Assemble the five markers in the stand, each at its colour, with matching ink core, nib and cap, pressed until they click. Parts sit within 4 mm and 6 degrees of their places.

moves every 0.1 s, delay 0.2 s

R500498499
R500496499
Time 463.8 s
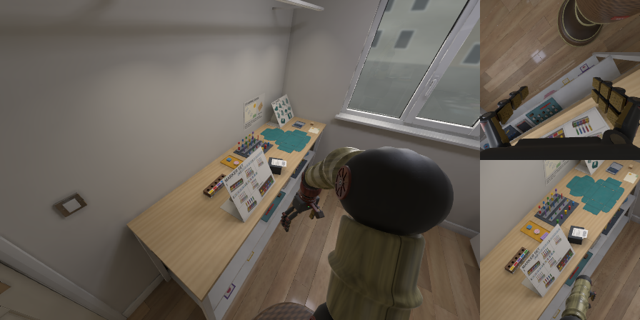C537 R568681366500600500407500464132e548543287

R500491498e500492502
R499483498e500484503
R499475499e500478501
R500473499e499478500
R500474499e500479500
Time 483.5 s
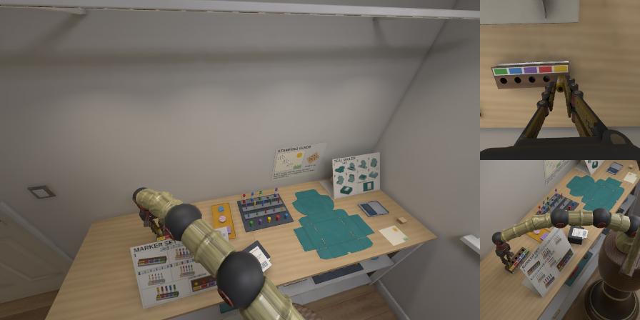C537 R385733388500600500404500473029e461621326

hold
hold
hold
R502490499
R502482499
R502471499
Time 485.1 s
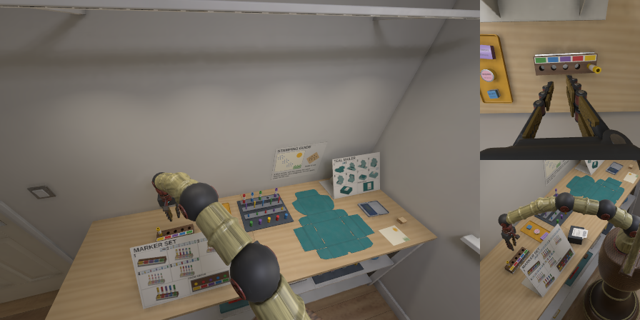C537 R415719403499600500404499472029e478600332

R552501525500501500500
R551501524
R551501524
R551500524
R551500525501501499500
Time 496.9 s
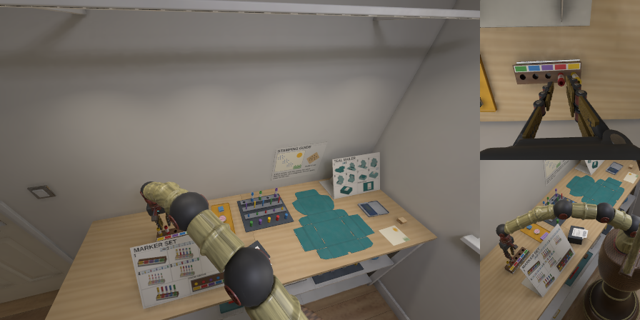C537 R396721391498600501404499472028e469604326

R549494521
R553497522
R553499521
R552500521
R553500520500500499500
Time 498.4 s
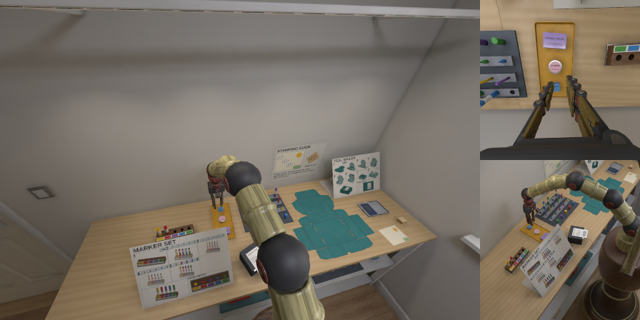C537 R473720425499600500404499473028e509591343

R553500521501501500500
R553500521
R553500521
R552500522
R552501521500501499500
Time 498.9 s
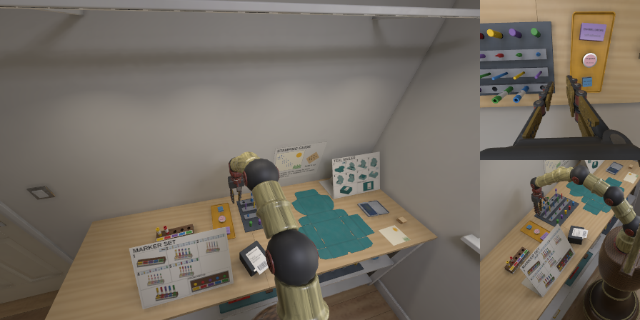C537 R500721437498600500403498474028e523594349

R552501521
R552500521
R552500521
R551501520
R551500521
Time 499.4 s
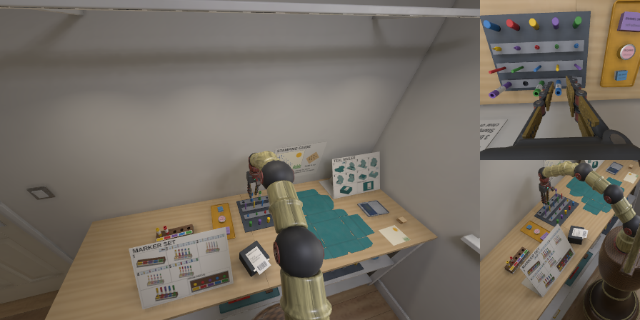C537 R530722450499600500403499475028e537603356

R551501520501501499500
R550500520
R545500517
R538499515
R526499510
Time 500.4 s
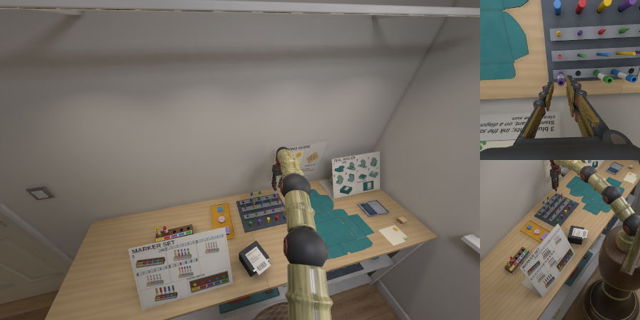C537 R565724465499600501403499476028e554624364

R499505498
R498512498
R498517497
R498516498500500500472
R499511497
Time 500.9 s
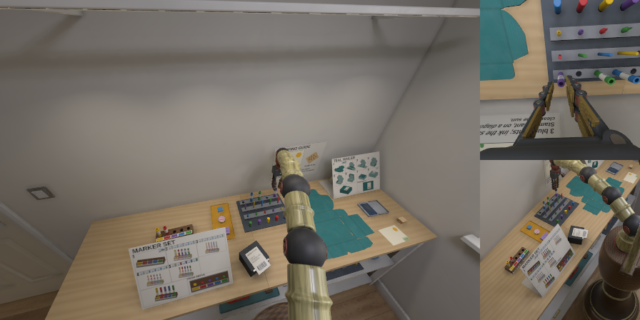C537 R565728465499600500403499476028e554627364

R499505497
hold
hold
hold
hold
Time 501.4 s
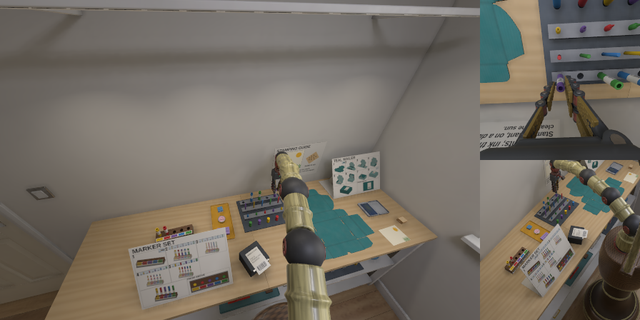C537 R565733465499600500403499476016e554629365

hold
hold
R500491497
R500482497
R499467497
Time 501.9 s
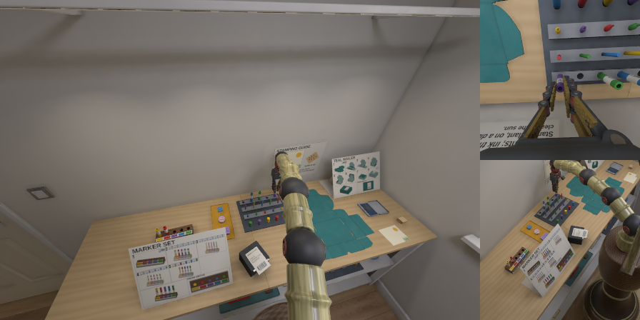C537 R565732465499600500403499476015e554629365

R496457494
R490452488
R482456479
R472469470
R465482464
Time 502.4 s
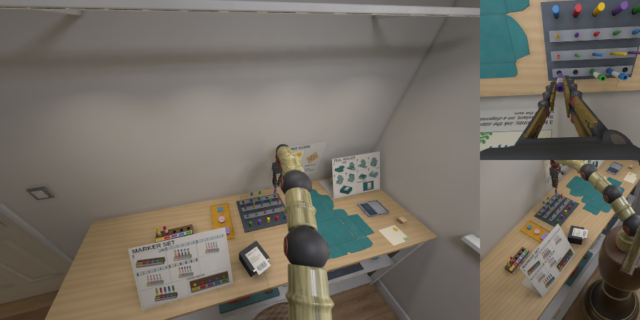C537 R562714462499600501403499476016e551609359

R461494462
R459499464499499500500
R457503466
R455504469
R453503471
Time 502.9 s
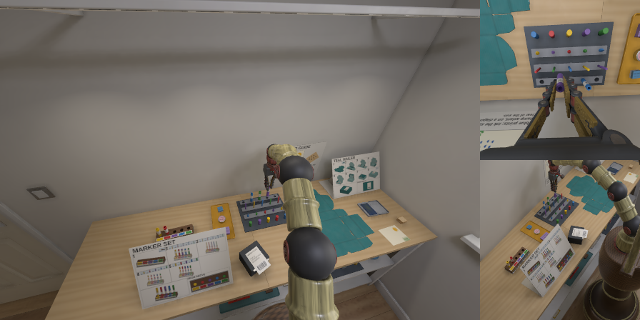C537 R541709443500600501403500475016e541589349

R451502473
R451503475
R451503476
R450503477500499501500
R450503478
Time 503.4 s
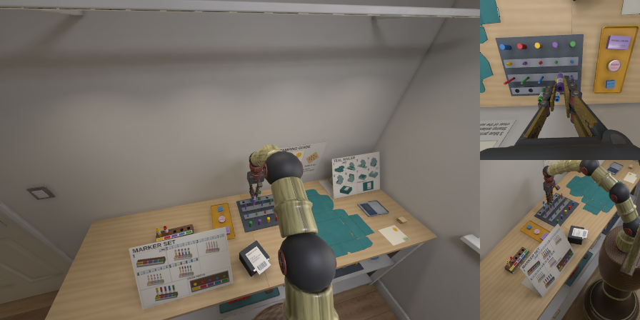C537 R518711431500600501403500475015e529582342

R450503479
R450503480
R449503481
R449503481
R450503481500499501500
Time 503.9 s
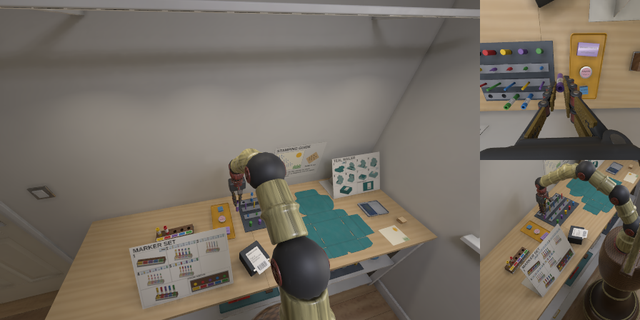C537 R488714419500600501403500474015e515581337

R451503481
R451503481
R450503481
R450503482
R451503483500499501500
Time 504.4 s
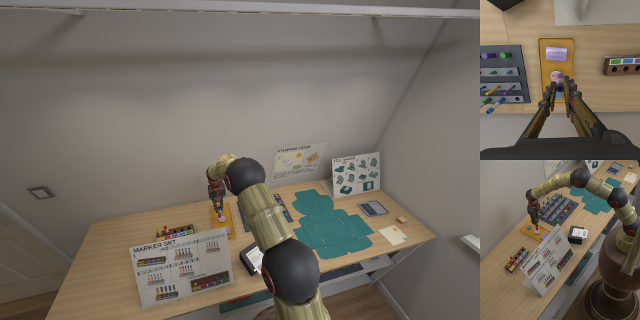C537 R461717409500600501404500473015e502583333

R451503483
R450502483
R450503484
R449503486
R449503487
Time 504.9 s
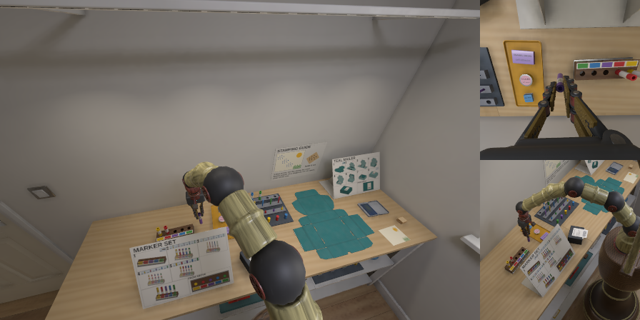C537 R437719401500600501404500473015e487590330

R451503488
R456502489500499501500
R463501491
R475500493
R486500495
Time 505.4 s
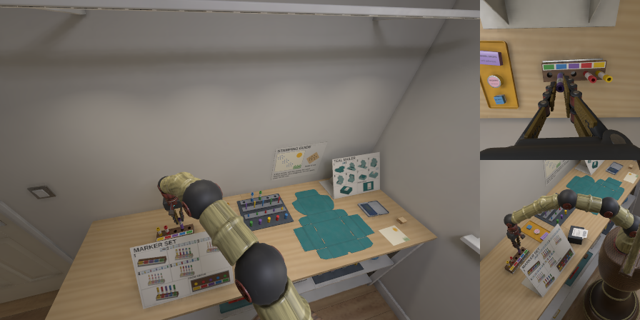C537 R409721395500600500404500472015e475600328

R495498497
hold
hold
hold
hold
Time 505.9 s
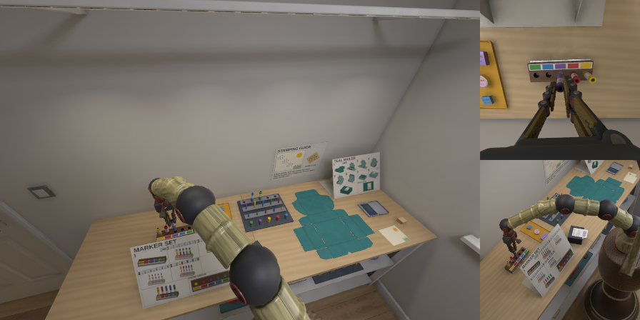C537 R405722393499600500404499472015e473602327

hold
R501502499
R501506499
R501507499
R501505500
R501504499
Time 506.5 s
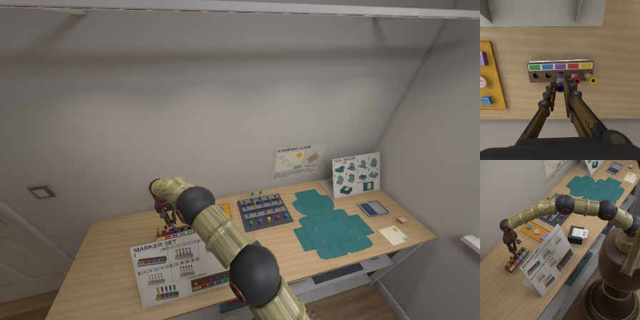C537 R405724393499600500404499472015e472604328

R502504499
R502502499
hold
hold
hold
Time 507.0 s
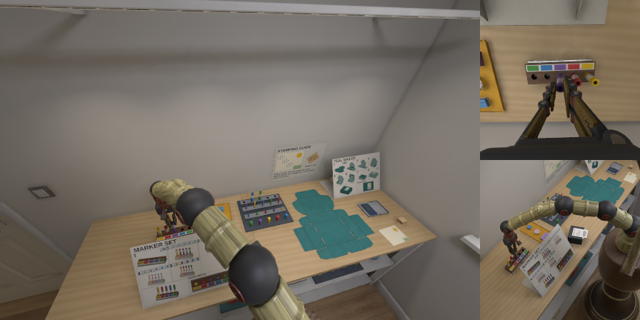C537 R405727393499600500404499472015e472605328

R502503499
R502509499
R502512499
R501510500501500500513
R502506499
R502503499
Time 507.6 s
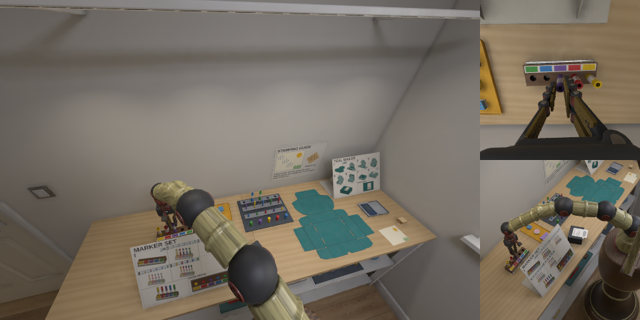C537 R405732393499600500404499472015e471608329

Re494507506
hold
R501498499500500500500
hold
hold
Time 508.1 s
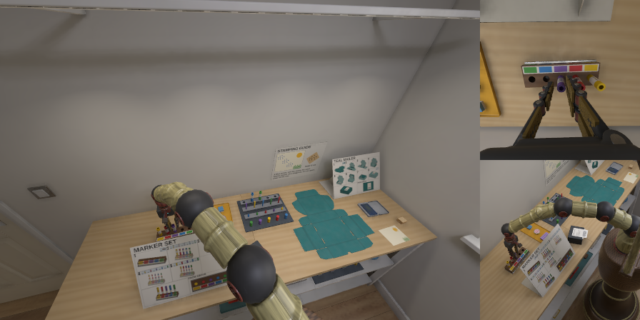C537 R405733393499600501404500472028e470608329

hold
R502491499
R502482499
R502468500
R506458501
R515454506
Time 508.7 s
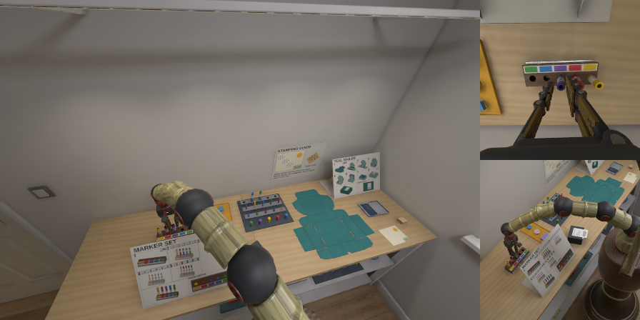C537 R405727393499600501404500472028e472604328

R526459511
R537474518
R544488522
R548499524
R549502524
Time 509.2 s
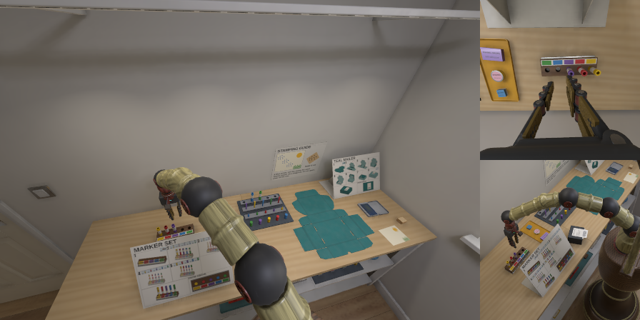C537 R417710400499600501404499472028e482592329

R550505523500501499500
R549504522
R548503523
R549504523
R550506523500501500500
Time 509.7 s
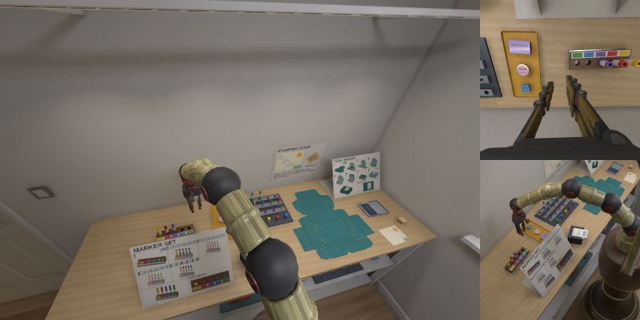C537 R442713413499600501404499472028e494590336

R549505524
R549505524
R549505523
R549504523500501499500
R549503524
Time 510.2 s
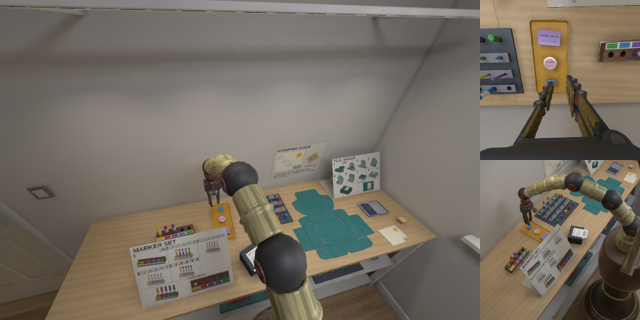C537 R467717426499600500404499473028e506592343

R549504524
R549505523
R549504524501501500500
R549505523
R548505523
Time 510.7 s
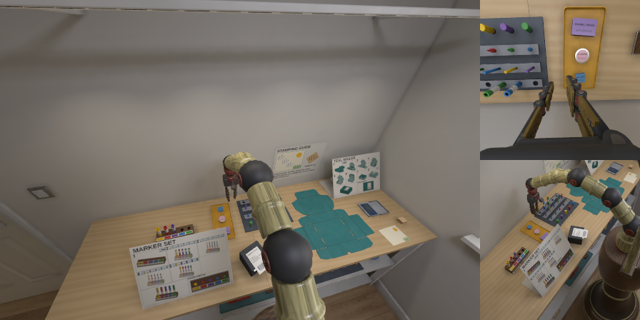C537 R492720439499600500403499474028e518598351

R547505522
R542504520
R535502517
R524501511
R515500506501501499500
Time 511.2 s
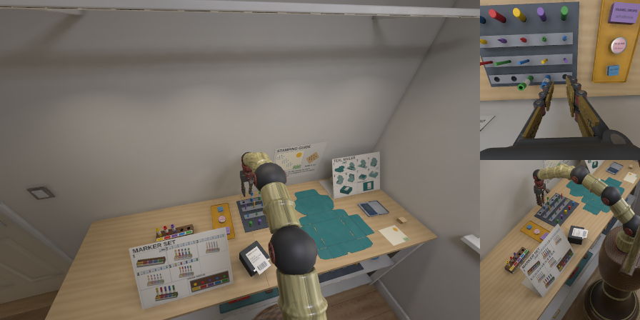C537 R516723451499600500403499475028e530606357

R506499501
R501498499
hold
hold
hold
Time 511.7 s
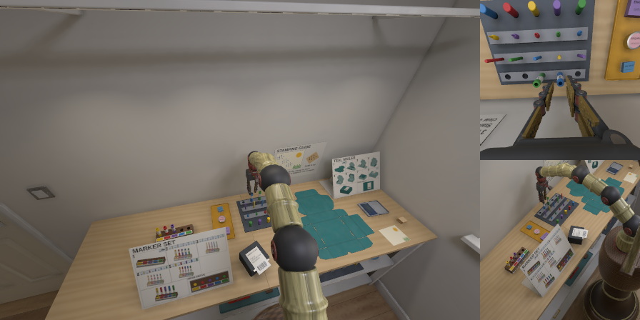C537 R522724454500600501403500476028e532608358

hold
R499498498
R498498498
hold
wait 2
R499505499
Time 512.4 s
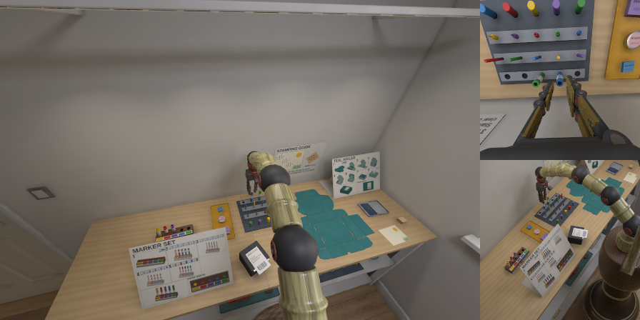C537 R521724454500600501403500476028e532608358

R499512499500499500500
R500517499
R500516499500500500472
R500511498
R500504498
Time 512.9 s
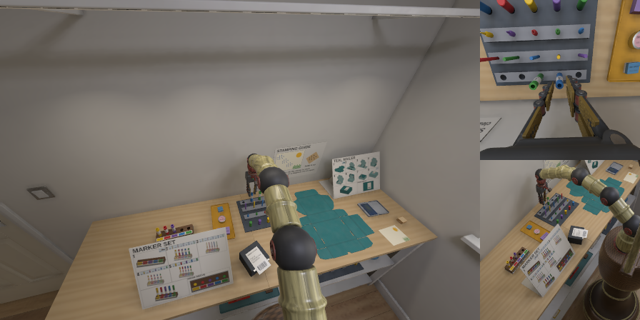C537 R521732454500600500403500475028e531613360

hold
hold
hold
hold
hold
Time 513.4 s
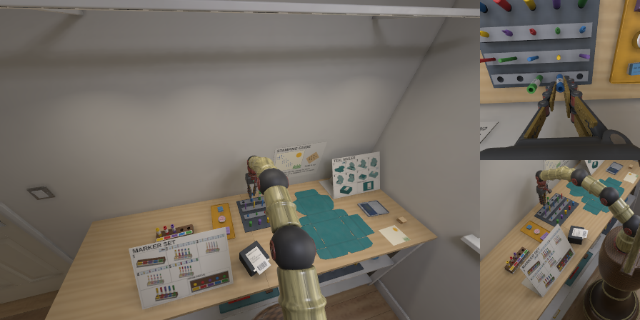C537 R521733454500600500403500475016e531614360

hold
R499491498
R499482498
R499467498
R497456496
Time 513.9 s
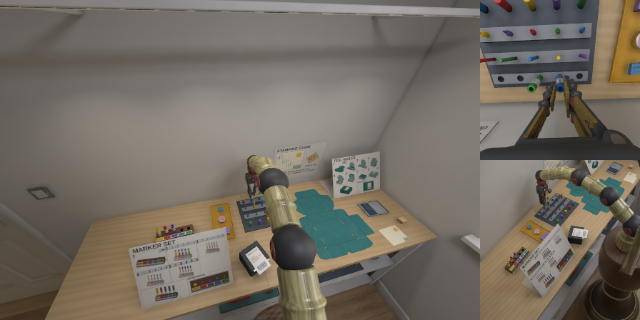C537 R521728454500600500403500475015e531611359

R488452492
R477458486
R465472479
R456486475
R451498473
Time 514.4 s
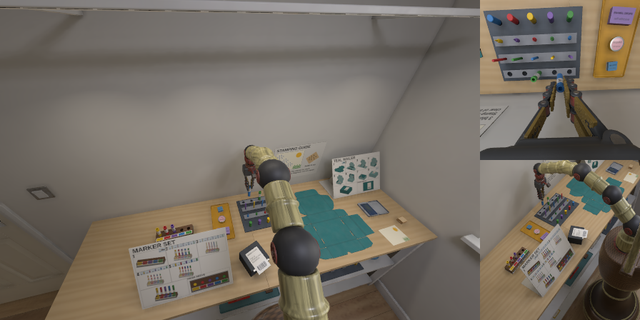C537 R512709450500600501403500475015e527596353

R451503473
R452505473500499501500
R453505473
R453505473
R453505473
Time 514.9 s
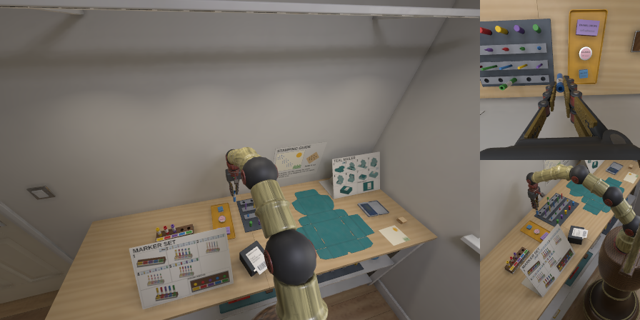C537 R487711436500600501403500474015e515590346

R453506473
R453506473500499500500
R453504474
R453505473
R454505473
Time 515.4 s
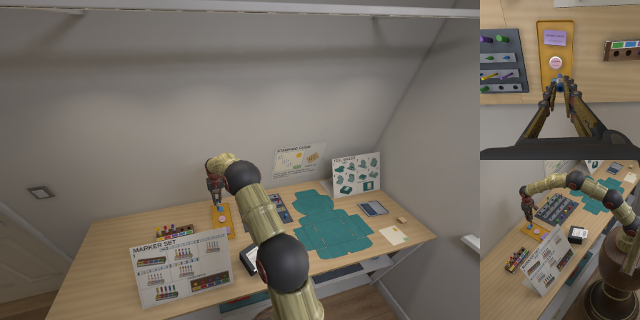C537 R461715422500600501404501474015e501590340

R454505473499499501500
R454505474
R454506474
R454505474
R454504474
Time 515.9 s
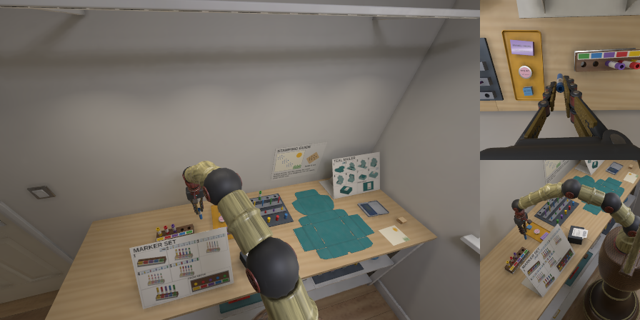C537 R436719408500600500404500473015e488593334

R459504476501499501500
R466503480
R477501486500500501500
R487501491
R495499496
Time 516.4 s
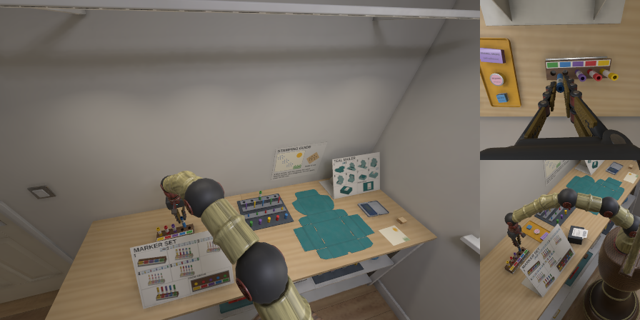C537 R416722397500600501404501472015e478597329

hold
hold
hold
hold
hold
R502498500
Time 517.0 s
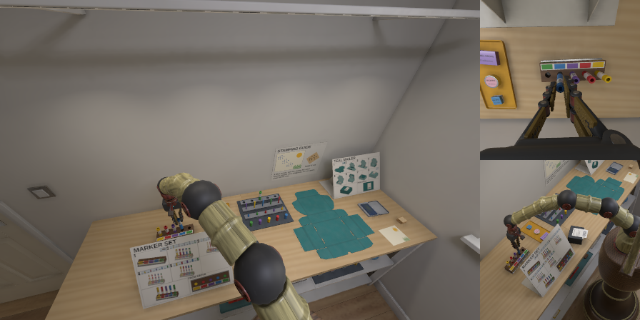C537 R414722396500600501404500472015e477598328

R503498500
hold
hold
hold
R501501499
R501505498
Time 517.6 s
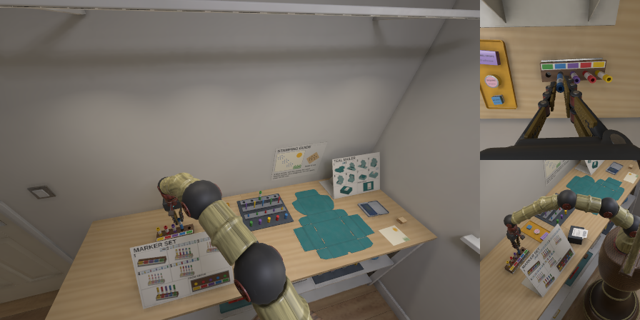C537 R414722396500600501404500472015e477598329

R501506498
R501505499
R501504499
R502504499
R502502499
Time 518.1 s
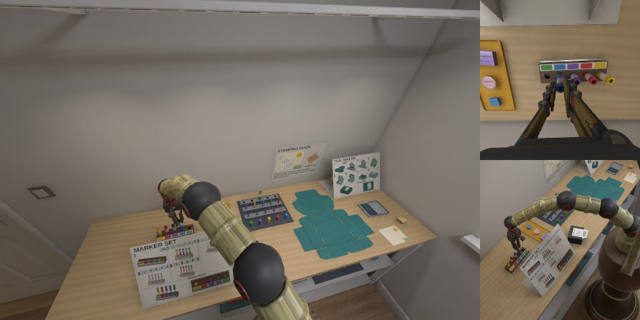C537 R414726396500600501404500472015e476600329

hold
hold
hold
R501503499
R501508499
R502511500
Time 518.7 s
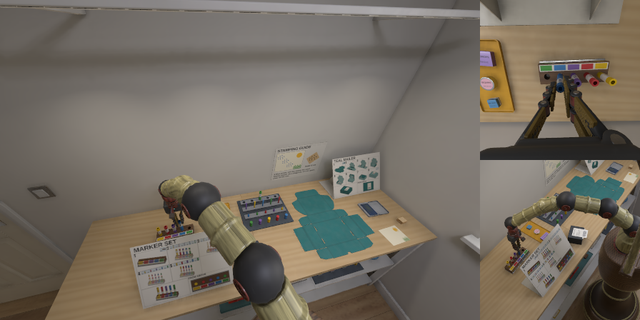C537 R414728396500600501404500472015e476601330

R502510500500500500513
R502507499
R501503499
Re496504504
hold
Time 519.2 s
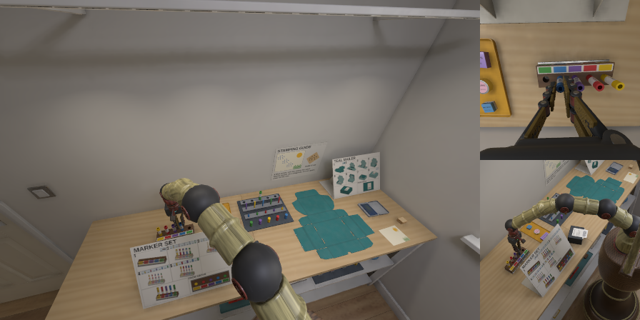C537 R414733396500600500404500472019e475604330

R502498499
hold
hold
hold
R501491499
R502481499
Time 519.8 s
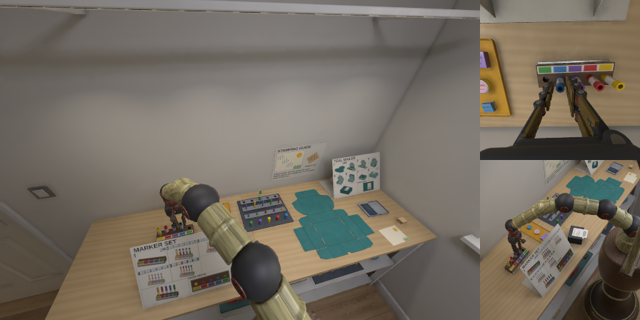C537 R414733396500600500404500472028e475604331

R503466500
R506456502
R516454507
R528461512
R540476518
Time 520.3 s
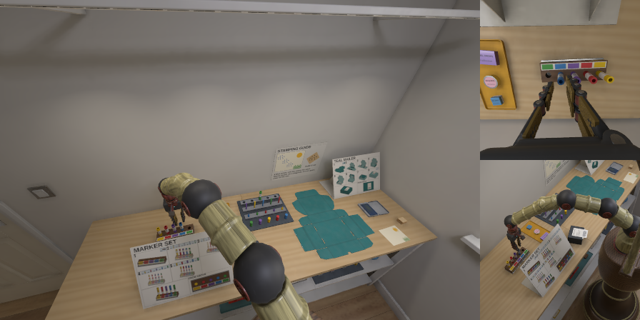C537 R417716398499600501404500472028e480593328

R548490523
R551500524
R550503524
R550504524
R550504524
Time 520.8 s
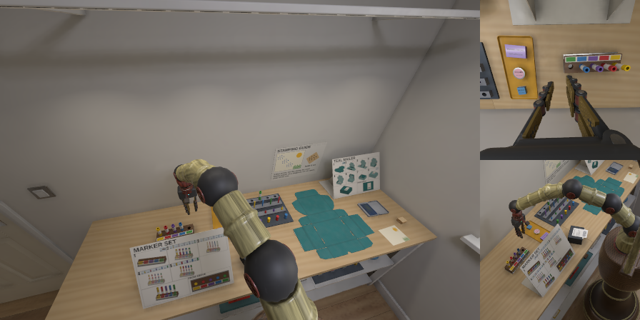C537 R437711408499600500404499472028e492587333

R551504523501501500500
R551504523
R551504524
R550505524
R550505524500501499500
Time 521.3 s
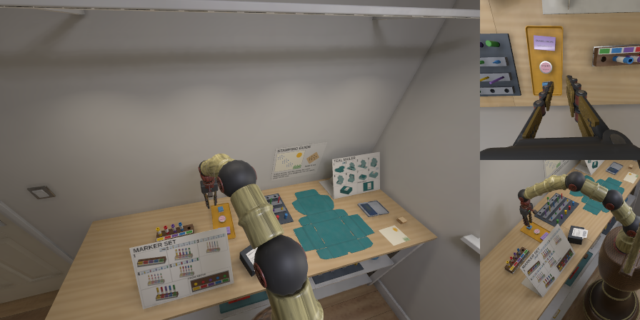C537 R466715423499600501404499473028e505588340

R550505524
R551505524
R551505524
R551504524
R550505524
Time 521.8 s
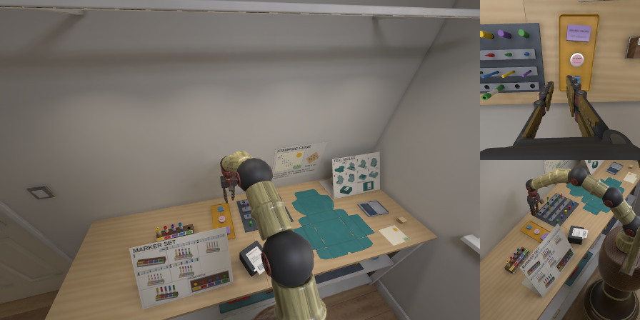C537 R492718436499600500403499474028e517593348

R550504524
R550505523500501500500
R549505523
R548504523
R544504520501500499500
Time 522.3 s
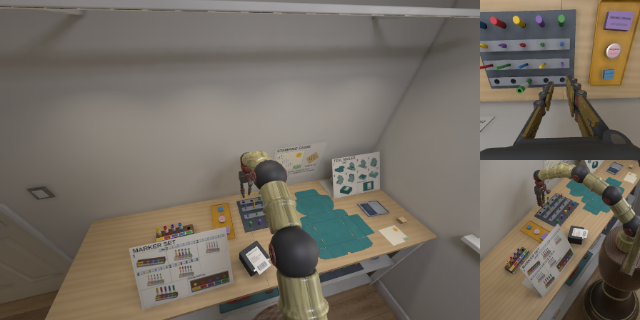C537 R516722448499600500403499475028e531603356

R537503517
R525501511
R514500506
R506498501
hold
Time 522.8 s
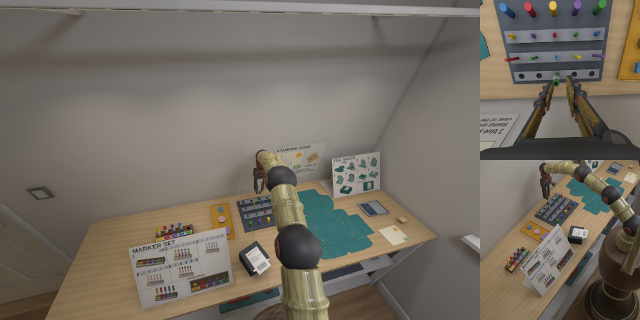C537 R535724458499600500403499475028e539611360

hold
hold
R500499499
hold
R499502498
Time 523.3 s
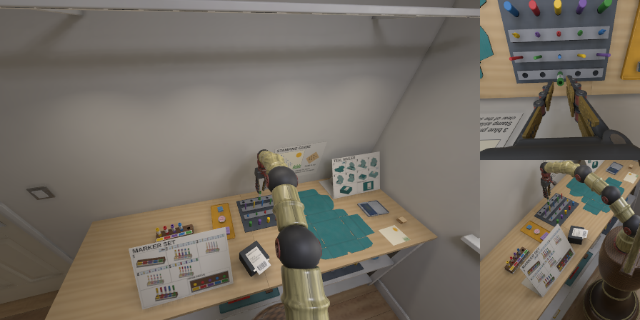C537 R536724458499600500403499475028e539612361

R499508498500501500500
R499514498
R499516498
R499513498501500500472
R499507498
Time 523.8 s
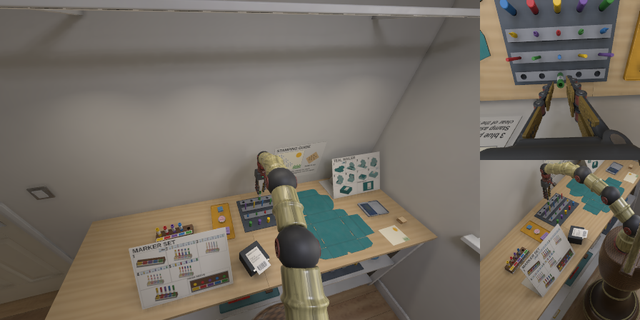C537 R536729458499600500403499476028e539616362

R500501498
hold
hold
hold
hold
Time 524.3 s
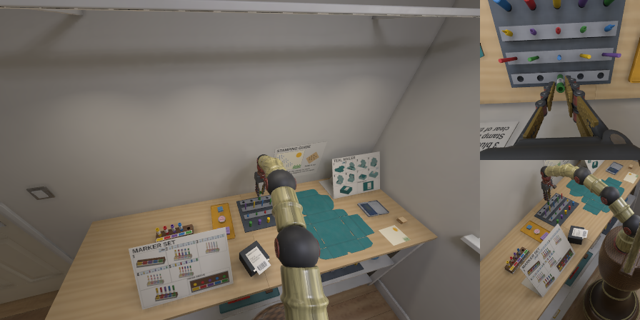C537 R536733458499600500403499476016e539617362

hold
hold
hold
hold
R498497497
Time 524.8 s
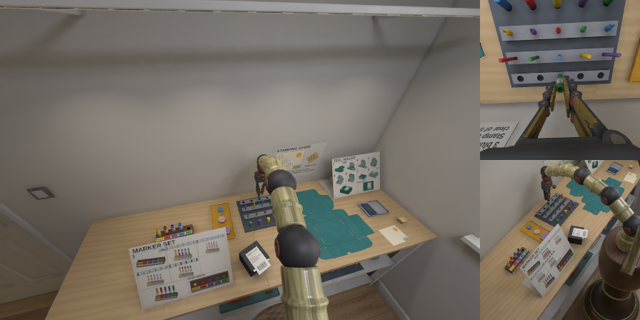C537 R536733458499600501403499476015e539617362

hold
hold
hold
R499492498
R499483498
R498469498
